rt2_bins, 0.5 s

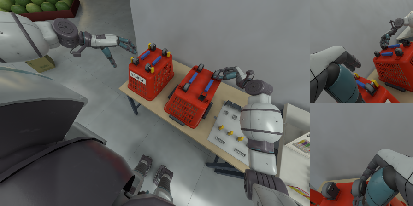R 781 -112 278, 13 82 -56, 99 -15 0, 26, tips 21 26 153, 22 88 154, 9 56 78. L 481 430 417, 31 -29 -91, -68 60 -42, 119, tips 21 14 152, 30 -130 154, 6 -130 154. Base. Camera 107 31 809, 43 23 -87, 47 -88 0

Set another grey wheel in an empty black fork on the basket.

0 128 128 127 128 128 128 193 126 113 131 126 141 131 128 128 128 128 128 128 128 128 128 0 128 128 128 128 128 128 128 128 128 128 128 128
